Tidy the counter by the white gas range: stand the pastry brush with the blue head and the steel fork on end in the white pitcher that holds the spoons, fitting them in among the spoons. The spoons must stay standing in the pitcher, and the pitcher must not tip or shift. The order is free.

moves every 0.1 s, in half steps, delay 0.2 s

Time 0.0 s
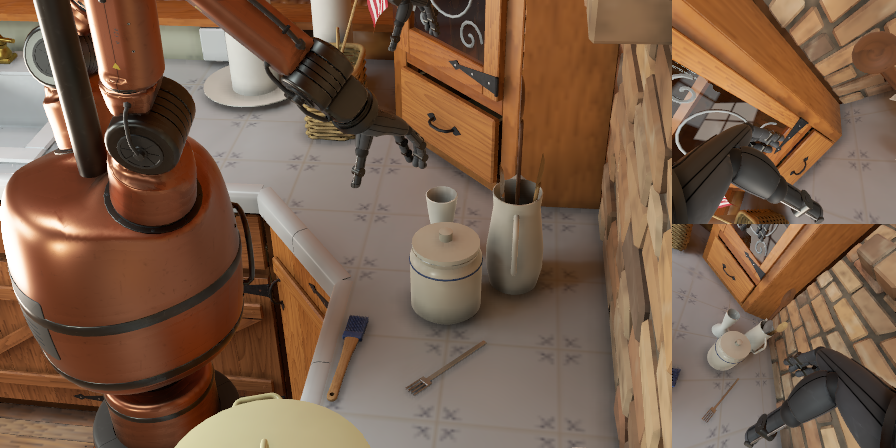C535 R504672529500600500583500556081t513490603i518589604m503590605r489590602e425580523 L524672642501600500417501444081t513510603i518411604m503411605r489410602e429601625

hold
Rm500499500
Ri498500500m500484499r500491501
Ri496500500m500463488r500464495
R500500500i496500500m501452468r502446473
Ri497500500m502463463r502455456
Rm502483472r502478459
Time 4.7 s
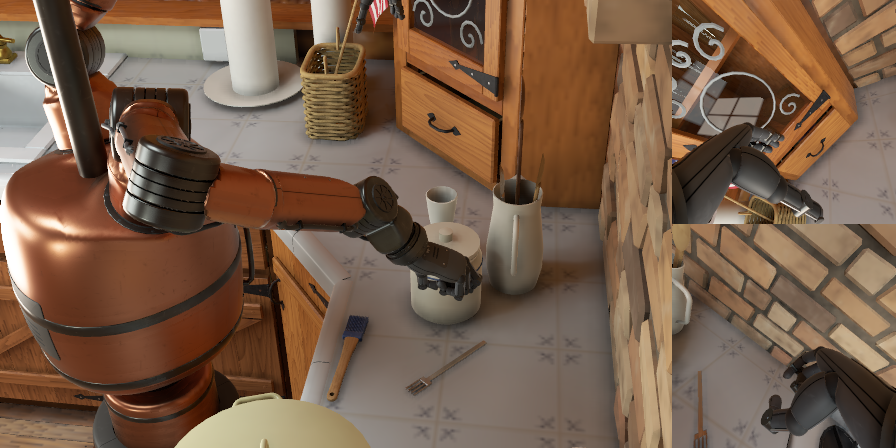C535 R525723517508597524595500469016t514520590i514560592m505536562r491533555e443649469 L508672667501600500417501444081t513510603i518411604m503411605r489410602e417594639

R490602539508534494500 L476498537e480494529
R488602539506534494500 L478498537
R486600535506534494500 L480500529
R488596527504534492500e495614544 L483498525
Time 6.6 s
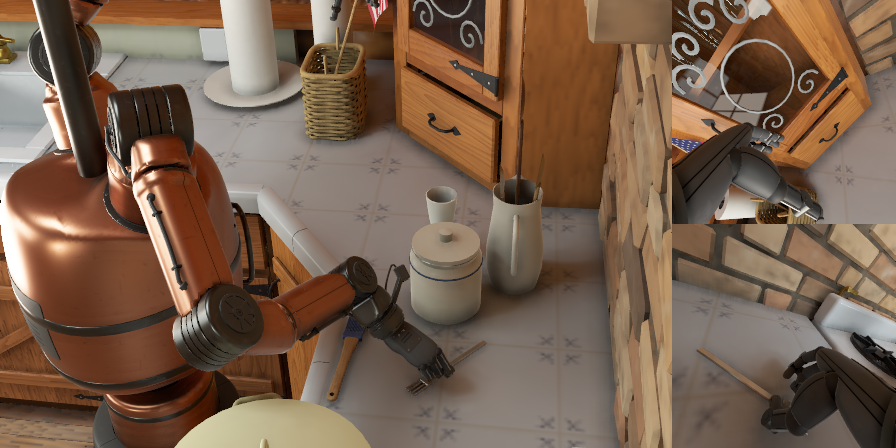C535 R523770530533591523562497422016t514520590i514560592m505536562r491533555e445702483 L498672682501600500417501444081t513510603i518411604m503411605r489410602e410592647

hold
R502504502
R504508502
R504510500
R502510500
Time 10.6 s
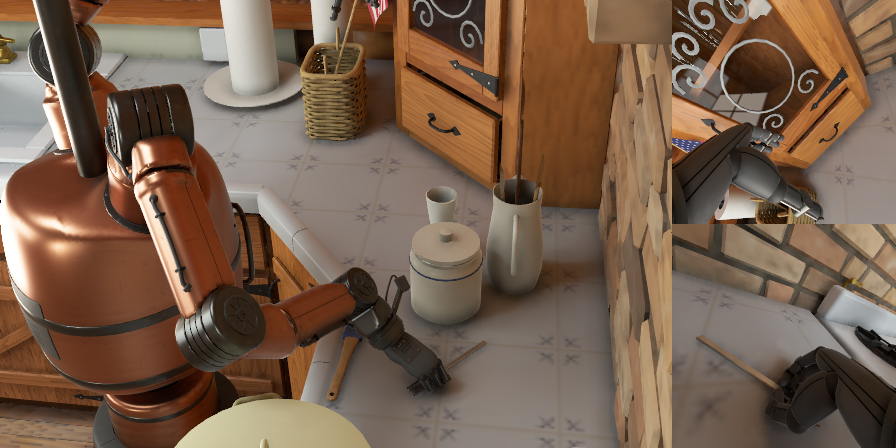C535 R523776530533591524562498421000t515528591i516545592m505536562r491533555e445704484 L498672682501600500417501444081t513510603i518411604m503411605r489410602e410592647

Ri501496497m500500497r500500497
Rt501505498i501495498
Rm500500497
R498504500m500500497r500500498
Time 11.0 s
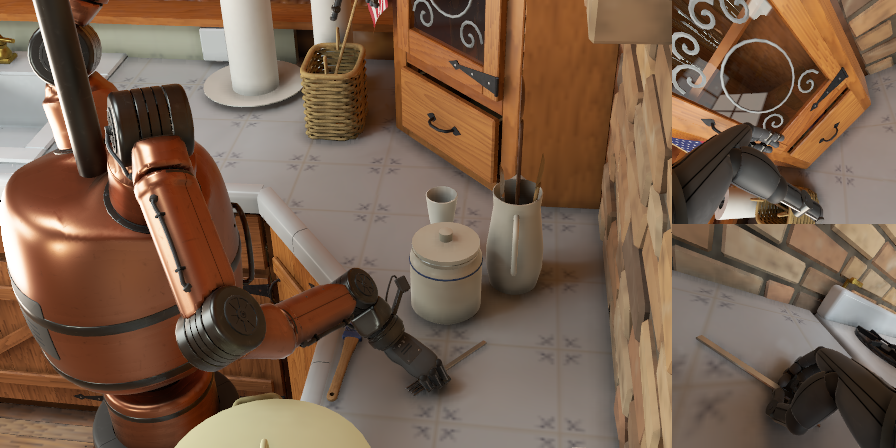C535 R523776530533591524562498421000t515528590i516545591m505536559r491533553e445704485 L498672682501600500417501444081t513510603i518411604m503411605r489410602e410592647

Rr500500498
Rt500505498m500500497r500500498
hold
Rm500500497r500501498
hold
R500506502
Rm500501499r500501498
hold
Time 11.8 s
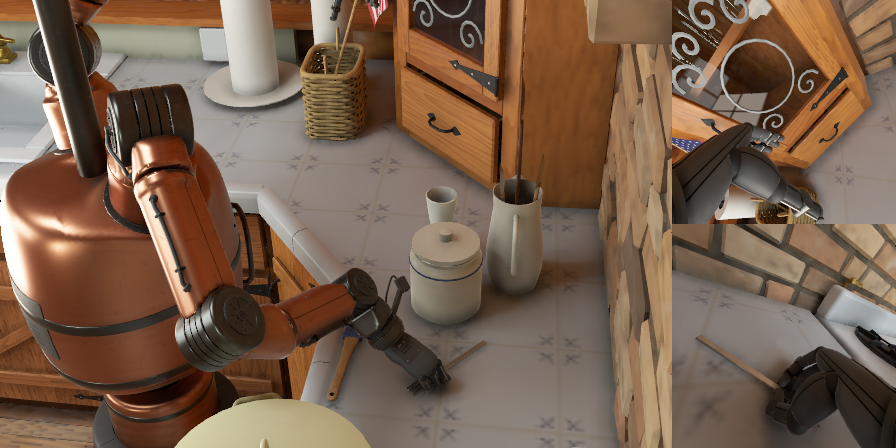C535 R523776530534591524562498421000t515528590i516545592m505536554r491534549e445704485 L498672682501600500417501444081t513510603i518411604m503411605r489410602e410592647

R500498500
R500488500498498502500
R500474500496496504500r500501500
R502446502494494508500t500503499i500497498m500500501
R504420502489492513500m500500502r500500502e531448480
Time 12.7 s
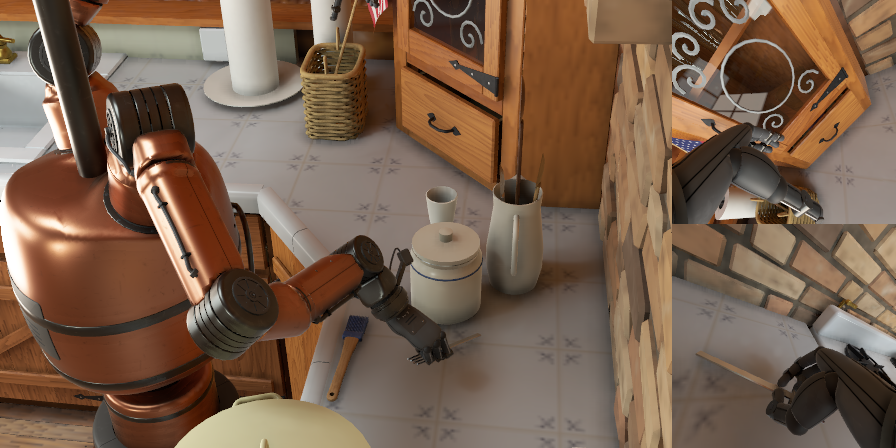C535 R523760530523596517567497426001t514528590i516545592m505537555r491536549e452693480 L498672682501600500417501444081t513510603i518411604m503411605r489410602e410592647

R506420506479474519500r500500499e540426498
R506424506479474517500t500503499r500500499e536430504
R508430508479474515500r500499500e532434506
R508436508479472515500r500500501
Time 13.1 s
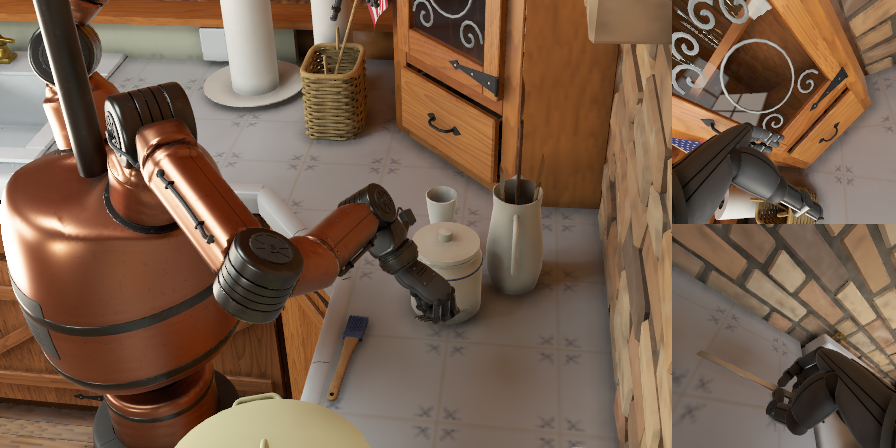C535 R523740531505600501581497441001t515528590i516545592m505537556r491535550e464673479 L498672682501600500417501444081t513510603i518411604m503411605r489410602e410592647

R507440510479472513500m500500501
R507442510479470511500e521440511
R507448510479470509500e515450511
R507450510482470507500e511450511
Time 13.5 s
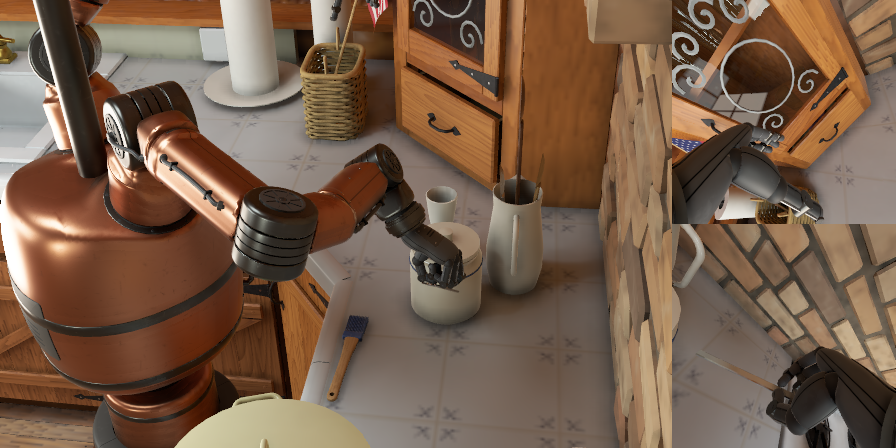C535 R524726532497599484592497460001t514528591i516545592m506537556r491535550e470658482 L498672682501600500417501444081t513510603i518411604m503411605r489410602e410592647

R507454512482470507500e511448513
R507456512480470505500e509454513
R507458514480468503500e505458510
R507460514480468501500e503458510
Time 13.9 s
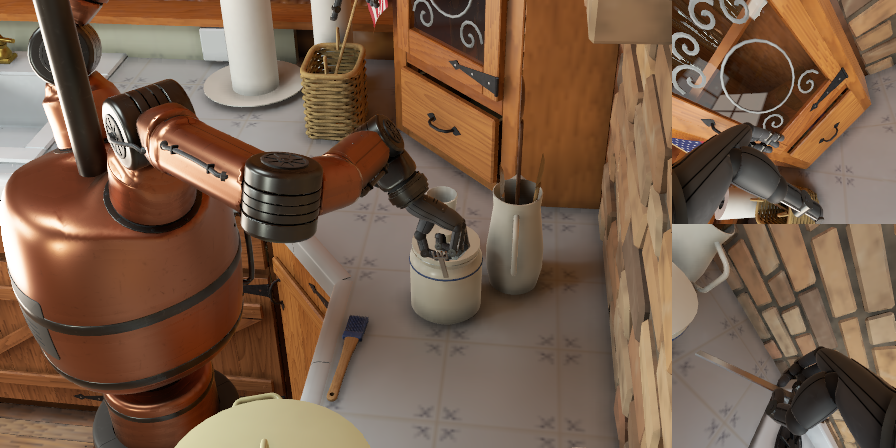C535 R526716534497595469598498483001t514528591i516545592m506537557r491535551e472648485 L498672682501600500417501444081t513510603i518411604m503411605r489410602e410592647

R507462512480468501500e501460510
R509464513480468499500e499464510
R509468517482468499500e499466510
R509470517482466497500e496468508
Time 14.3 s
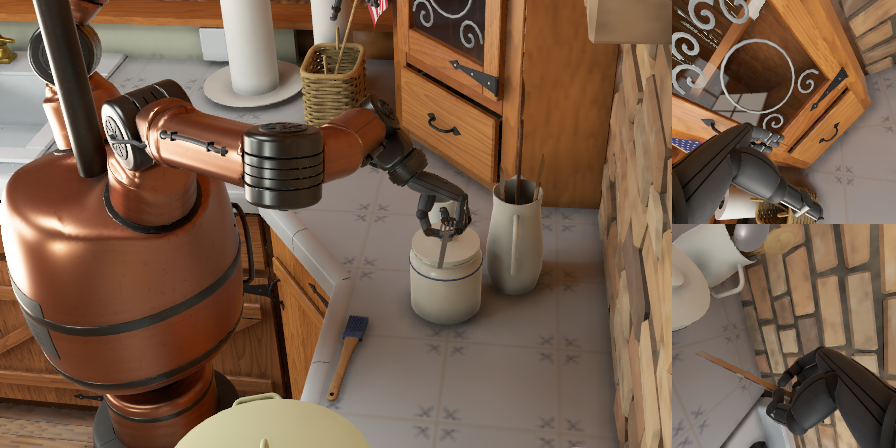C535 R528707536506589455600497508001t514528591i516545592m506537557r491535551e473639487 L498672682501600500417501444081t513510603i518411604m503411605r489410602e410593647

R509470515482466495500e494470506
R509472515482468495500e492472502
R509474515484468493500
R509478517484466493500
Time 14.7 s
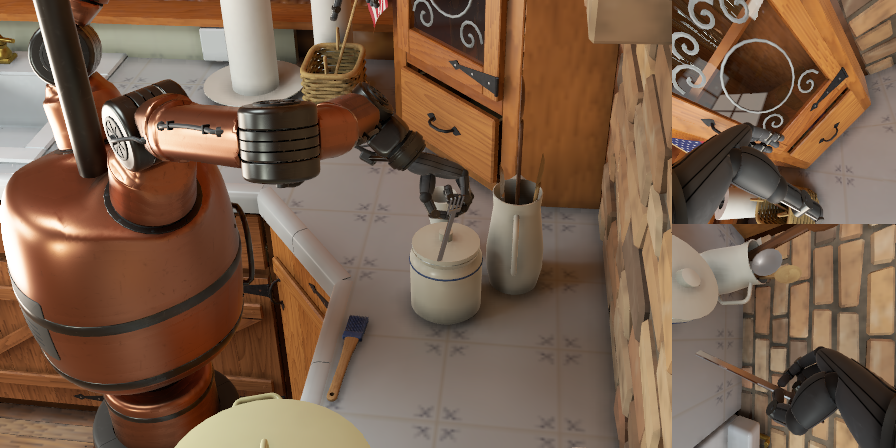C535 R530701539519583447595497530001t514528591i516545592m506537557r491535551e472634488 L498672682501600500417501444081t513510603i518411604m503411605r489410602e410592647

R509480517484466491500
R509482517486466491500e486486495
R509484515486466491500e486492493
R511484515487466489500e486492493
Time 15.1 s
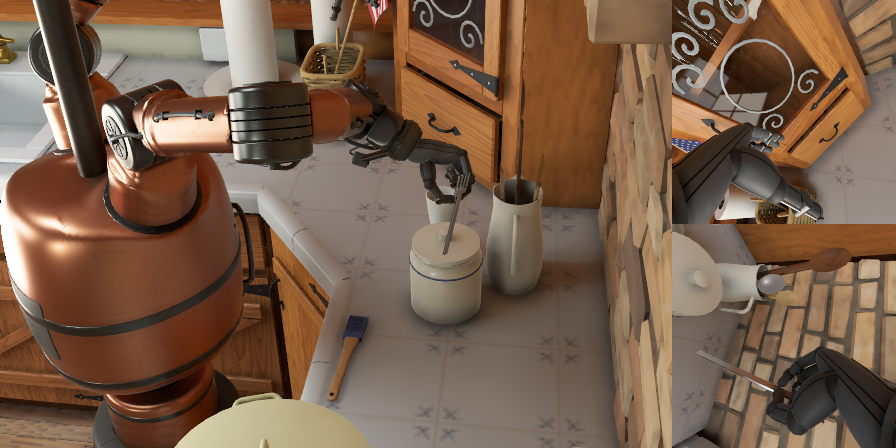C535 R533696543537574444585497553001t514528591i516545592m506537557r491535551e470628489 L498672682501600500417501444081t513510603i518411604m503411605r489410602e410592647

R511486517489466489500e486494493
R511488517489466489500e486500493
R513488519491466487500
R513486523493466490500
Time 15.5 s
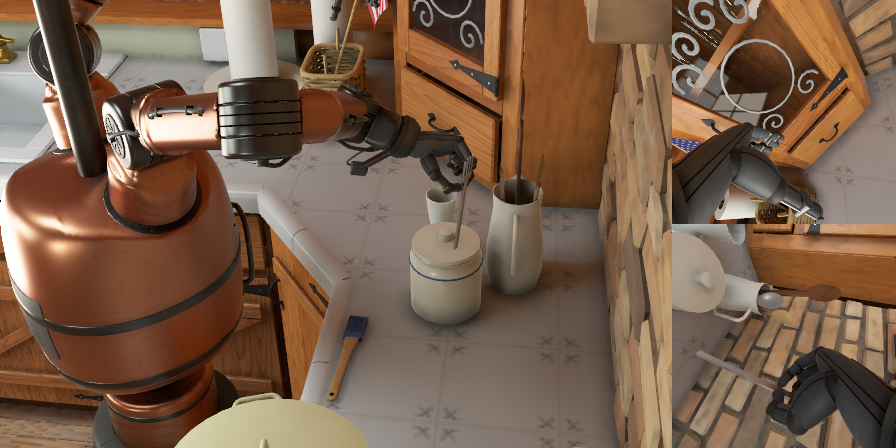C535 R535693547556566450568498573001t514528591i516545592m506537557r491535551e467627487 L498672682501600500417501444081t513510603i518411604m503411605r489410602e410592647

R516474535494466494500
R521460547496464496500
R527446560500462500500e499460524
R530442568502462504500e504450536
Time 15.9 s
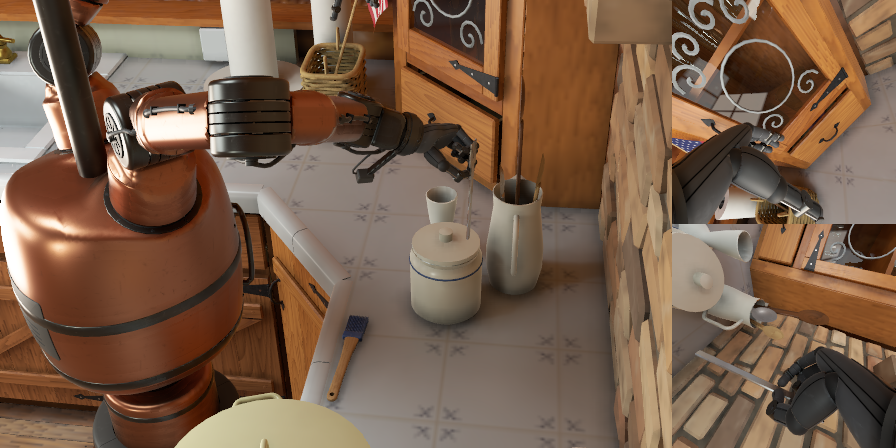C535 R539689553572559462547499588001t514528591i516545592m506537557r491535551e465625487 L498672682501600500417501444081t513510603i518411604m503411605r489410602e410592647

R534446572502464506500e513448549
R538454572502466506500e521450561
R548468569502470506500
R560480566502478504500
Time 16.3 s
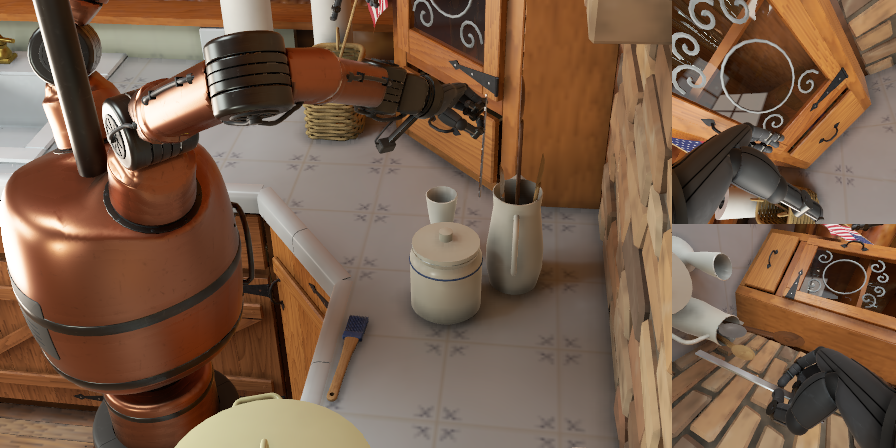C535 R545678568578560483521499598001t514528591i516545592m506537557r491535551e466614494 L498672682501600500417501444081t513510603i518411604m503411605r489410602e410592647

R569490558502484502500t501503498i500498499
R567498548502490502500t501504498
R552500535500494502500i500497499
R531498522t501504498i501496498m500500499r500500499
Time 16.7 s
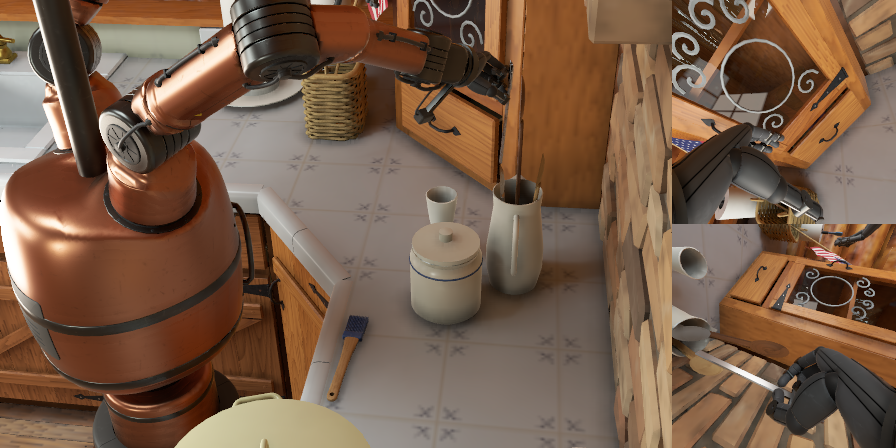C535 R558673582578563498504499600001t514528591i516545592m506537557r491535551e474609509 L498672682501600500417501444081t513510603i518411604m503411605r489410602e410592647

R512498509m500500498
R502498500t500503499i500497498m500500499
hold
Rm500500501r500500501
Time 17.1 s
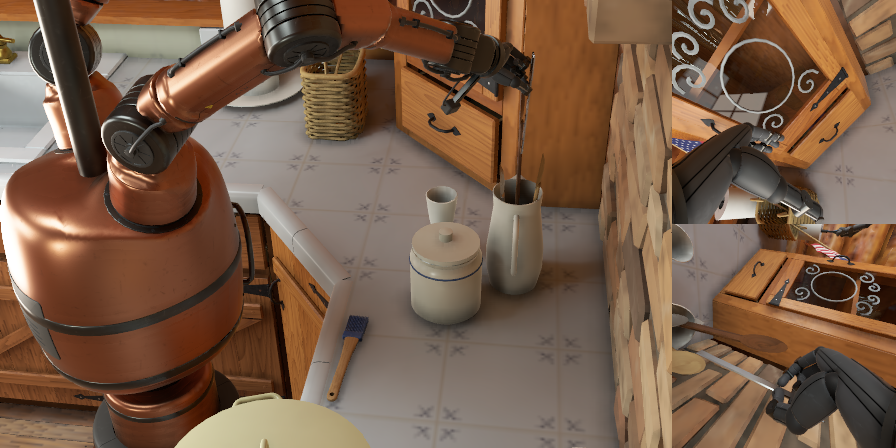C535 R566673588577563500501499600001t515528590i516545592m506537556r491535550e479610518 L498672682501600500417501444081t513510603i518411604m503411605r489410602e410592647

hold
R496504502
R494512502498498500500
R494530500
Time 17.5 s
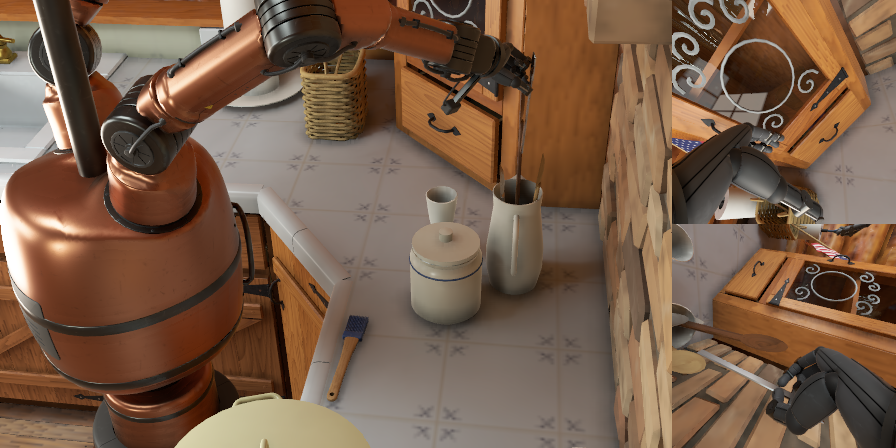C535 R566673588577563500501499600001t515528591i516545592m506537556r491535550e479610518 L498672682501600500417501444081t513510603i518411604m503411605r489410602e410592647

R496548500498500500500
R498562500
R498568500
R498570500
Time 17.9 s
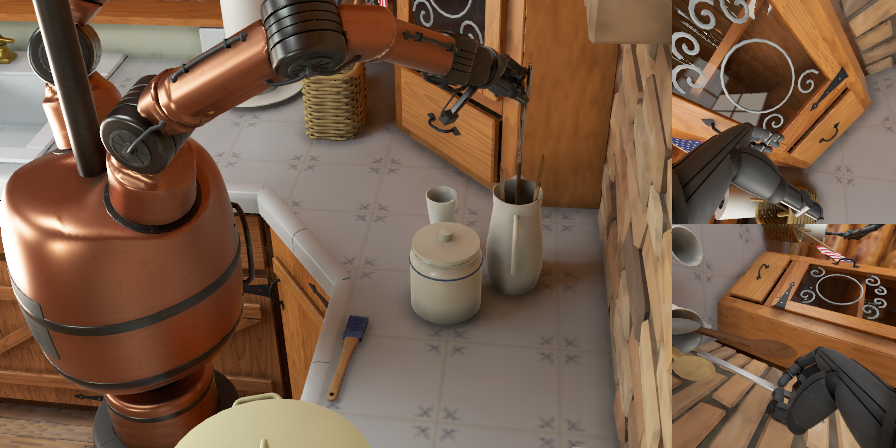C535 R565679588577563500501500600001t515528591i516545592m506537556r491535551e482614516 L498672682501600500417501444081t513510603i518411604m503411605r489410602e410592647

R498570500
R498566498
R500558500
R500548500
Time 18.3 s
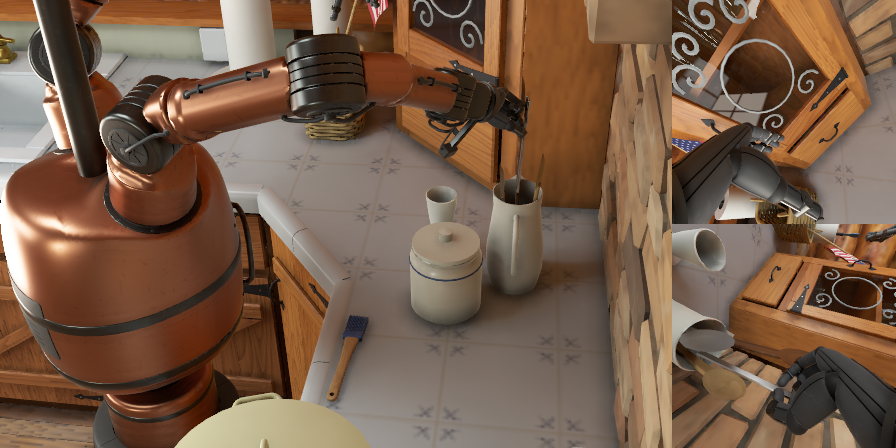C535 R565696588577563500501500600001t515528591i516545592m506537556r491535551e488631510 L498672682501600500417501444081t513510603i518411604m503411605r489410602e410592647

R498538500
R498524500
R500514500
hold
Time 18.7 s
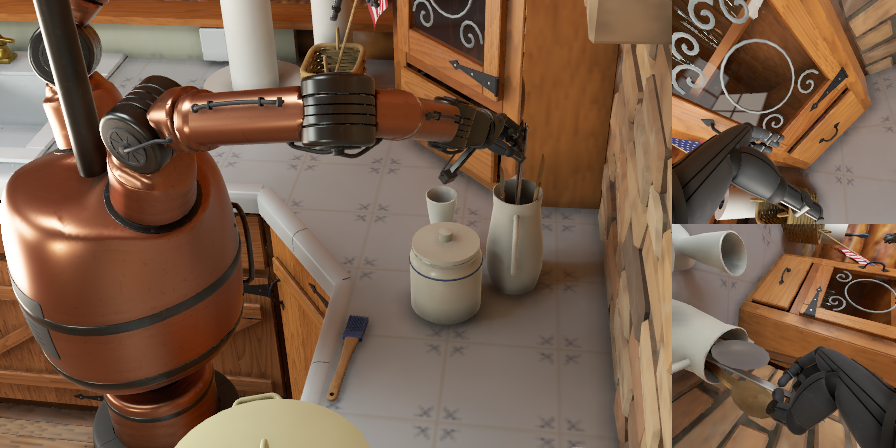C535 R565705588578563500500500600001t515528591i516545592m506537556r491535551e490638509 L498672682501600500417501444081t513510603i518411604m503411605r489410602e410592647

hold
hold
R498500500t500501499i500499499
Rt499500500i500499500
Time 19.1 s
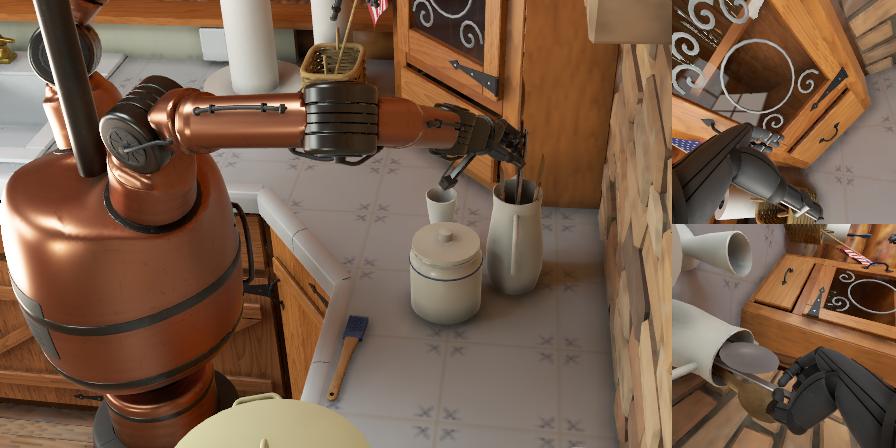C535 R565707588578563500500500600001t515528591i516545592m506537556r491535551e490640509 L498672682501600500417501444081t513510603i518411604m503411605r489410602e410592647

Rt500498500i500502500
Rt500495501i499505500
Rt500490500i499513500m500500501r500500501
Rt499481503i498521499m500499503r500499503
Rt499487500i498520499m500499504r500499504
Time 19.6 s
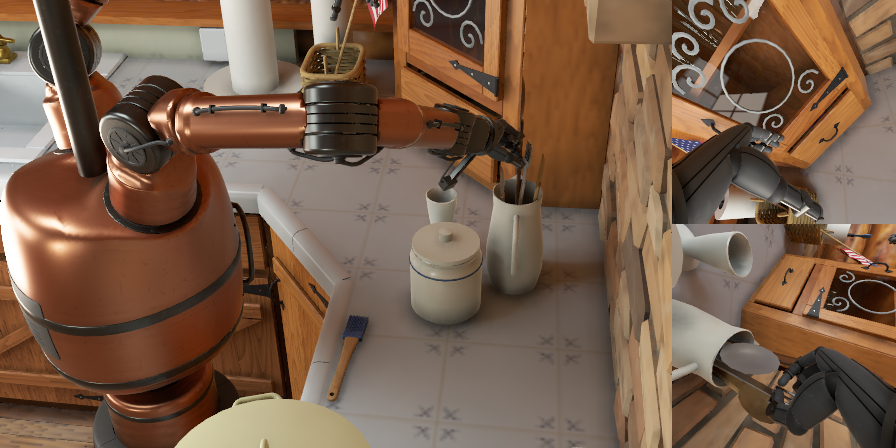C535 R565708588578563500500500600003t514526591i515547592m506537556r491535551e490640509 L498672682501600500417501444081t513510603i518411604m503411605r489410602e410592647

Rt497491500i498513499m500500504
Rt498497498m500500503
Rt500499499r500500501
hold
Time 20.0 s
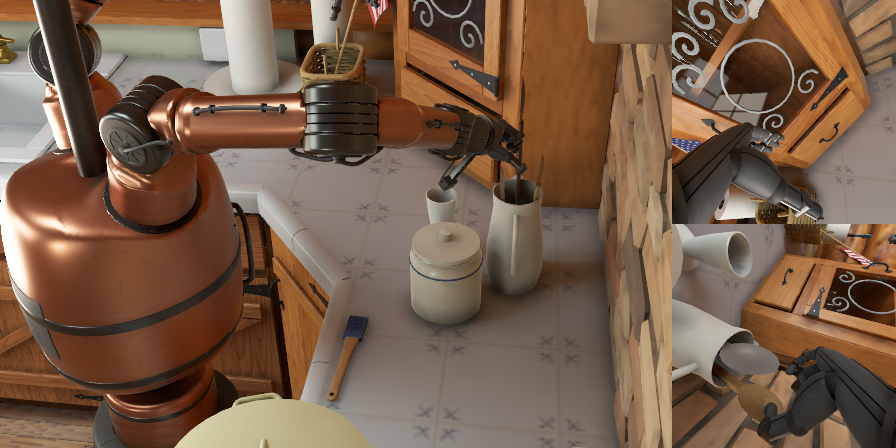C535 R565708588578563500500500600030t513510592i513569591m506537561r491534554e490640509 L498672682501600500417501444081t513510603i518411604m503411605r489410602e410592647

hold
hold
Rm500500501
R498498500
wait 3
R498498500
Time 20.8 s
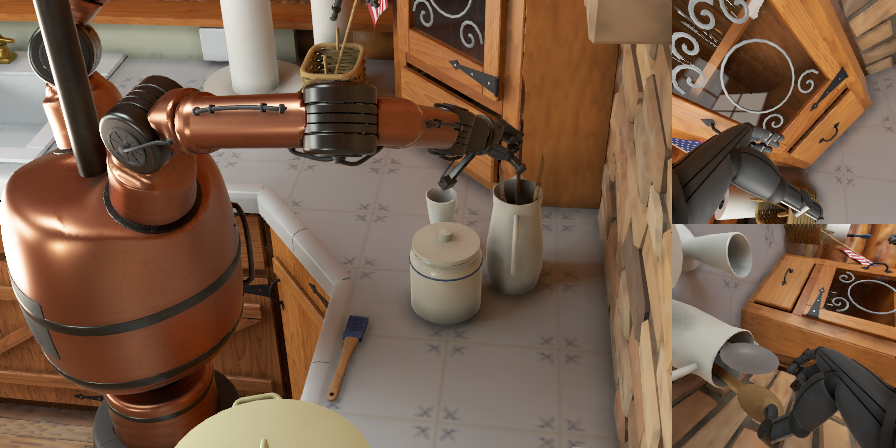C535 R565707588578563500500500600031t513510591i513570591m506536563r491534555e490640509 L498672682501600500417501444081t513510603i518411604m503411605r489410602e410592647

R498496500
R492490500
R480480501
R464472500500502502500
R448468497500506502500
R438476492500514502500
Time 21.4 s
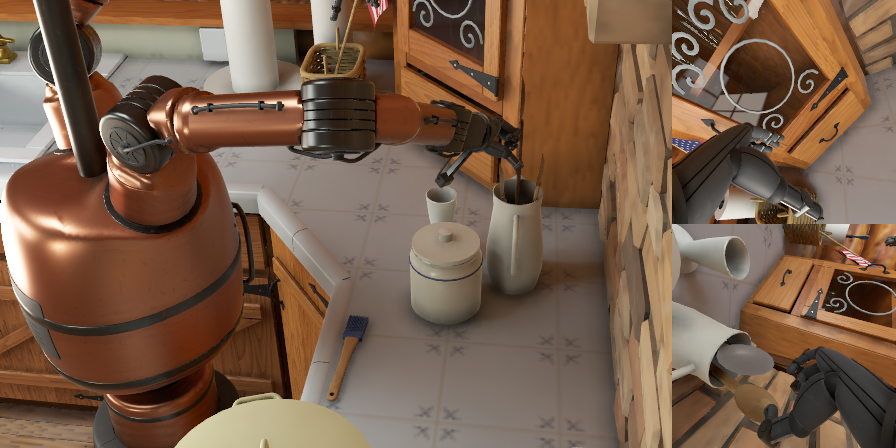C535 R562704588577563500501500600031t513510591i513570591m506536563r491534555e488636508 L498672682501600500417501444081t513510603i518411604m503411605r489410602e410592647

R437492488502522504500
R439512482502528506500
R443530479502534506500
R445538477502538506500
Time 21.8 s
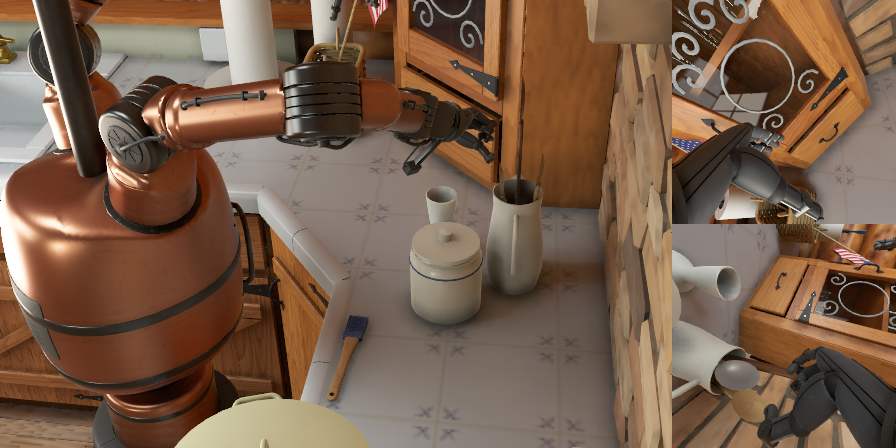C535 R549701585575565490513500599031t513510591i513570591m506536563r491534555e484632504 L498672682501600500417501444081t513510603i518411604m503411605r489410602e410592647

R445538477502538508500e512534503
R443538477502538508500e514538503
R443538475502538506500e516542507
R445538475502538506500e517544511
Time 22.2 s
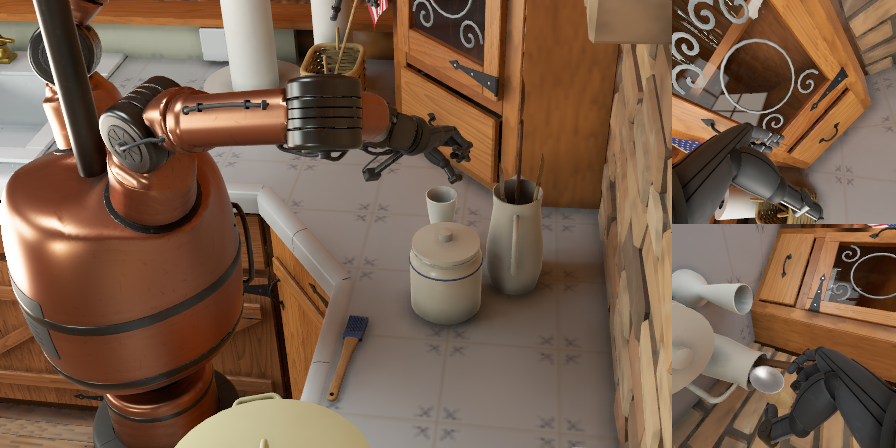C535 R536709579566569472540500592031t513510591i513570591m506536563r491534555e487638504 L498672682501600500417501444081t513510603i518411604m503411605r489410602e410592647

R445538477504538506500e517550513
R445538477504538506500e517552515
R445538475504538504500e515558515
R445538475504538504500e513560515
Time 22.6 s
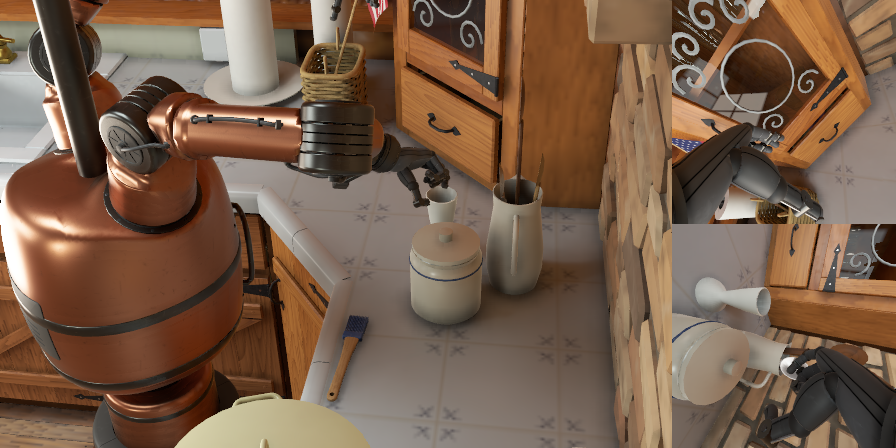C535 R526717574555572458561500579031t513510591i513570591m506536563r491534555e489646505 L498672682501600500417501444081t513510603i518411604m503411605r489410602e410593647

R445540475504538504500e509566513
R445538473506538504500
R445538473506538504500
R445538473504538504500
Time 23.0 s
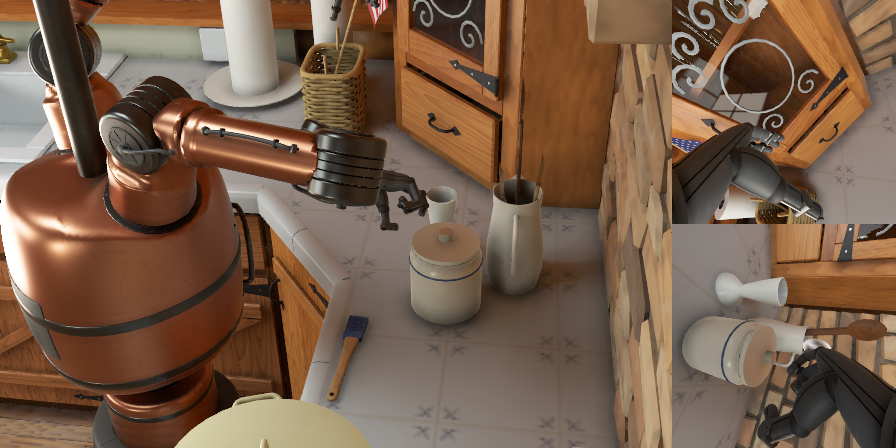C535 R512726567536576446583500556031t513510591i513570591m506536563r491534555e492663508 L498672682501600500417501444081t513510603i518411604m503411605r489410602e410592647

R445538475506538502500e505542520
R445538475506538502500e508528527
R445538475506538502500e518502537
R451546475506538502500e518500541
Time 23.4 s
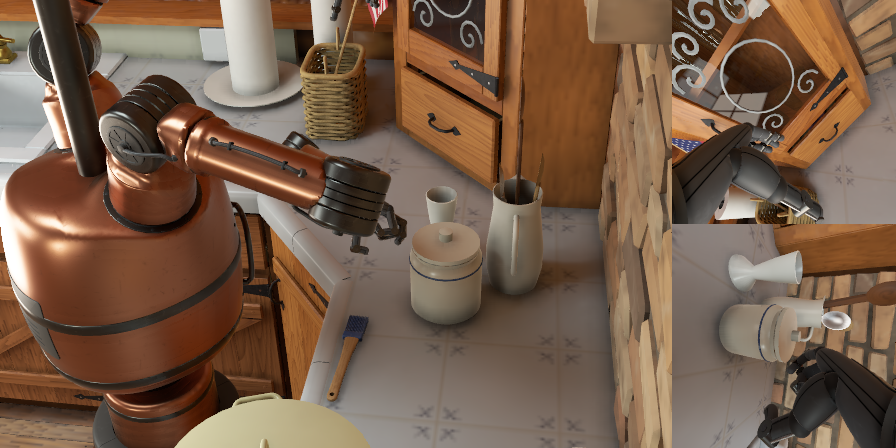C535 R500735561518580442595500530031t513510591i513570591m506536563r491534555e492672512 L498672682501600500417501444081t513510603i518411604m503411605r489410602e410593647

R461554478506536500500e510516533
R471570484506534502500e506528532
R484586491506534502500e508528541
R494592496506532500500e507528545
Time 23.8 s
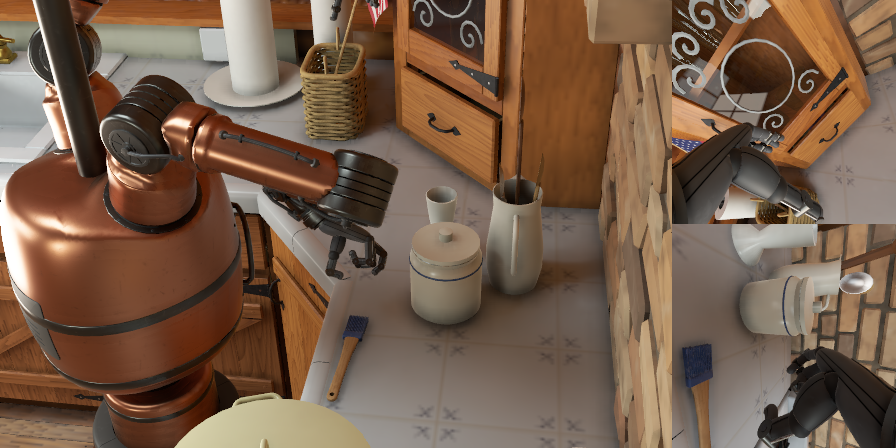C535 R490746555501582443600500503031t513510591i513570591m506536563r491534555e495675520 L498672682501600500417501444081t513510603i518411604m503411605r489410602e410593647

R498590498506526500500e505526544
R500572500504520502500e506518542
R500546500504514502500e504508528
R500524500502508500500e499510510
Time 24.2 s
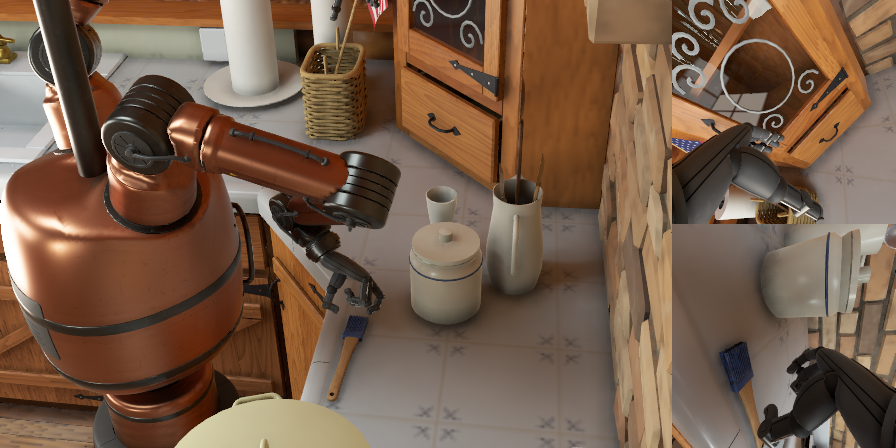C535 R488766554489584447598501481031t513510591i513570591m506536563r491534555e496680530 L498672682501600500417501444081t513510603i518411604m503411605r489410602e410592647

Re498506500
R500502500
R500500500
hold
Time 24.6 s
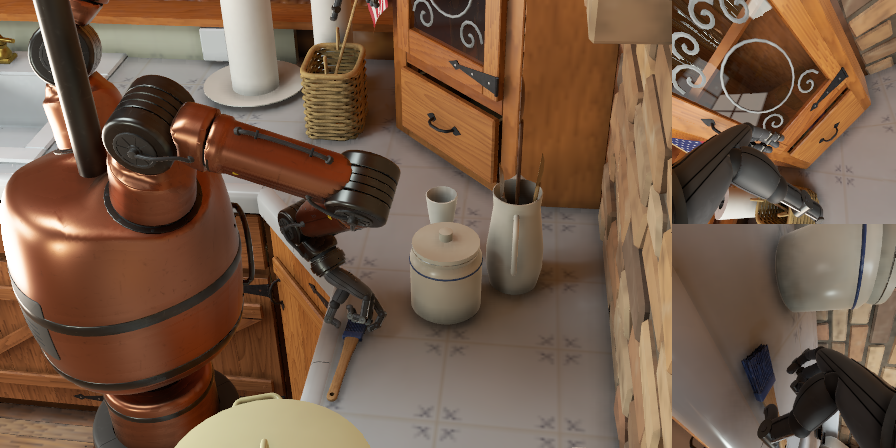C535 R488770555486585449597502476031t513510591i513570591m506536563r491534555e496682531 L498672682501600500417501444081t513510603i518411604m503411605r489410602e410592647

hold
hold
R498502496
R496504492500502500500
R494506492
